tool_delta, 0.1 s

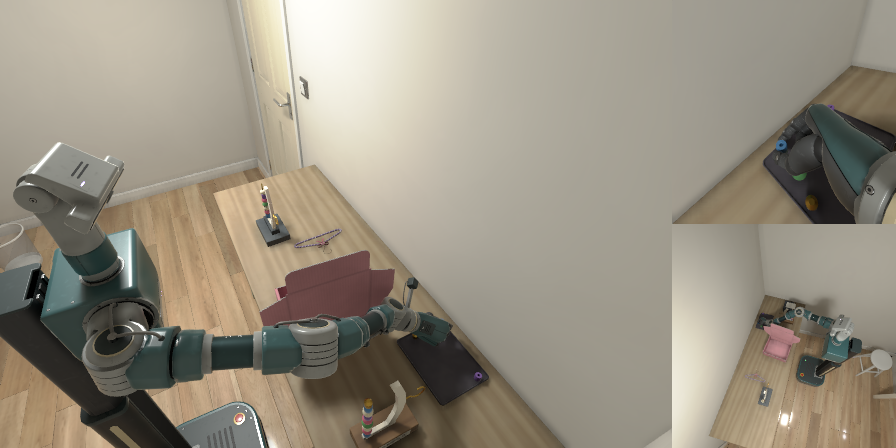R 284 940 633, 42 71 56, 81 -1 -59, 5, tips 15 31 124, 16 59 126, 7 44 63, -10 41 57, -21 40 52. Base. Camera 1000, -2 65 76, 100 4 0

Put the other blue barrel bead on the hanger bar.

R519500450495500506495t501512497i501489496m500501499r499501499l500500500 B500500500
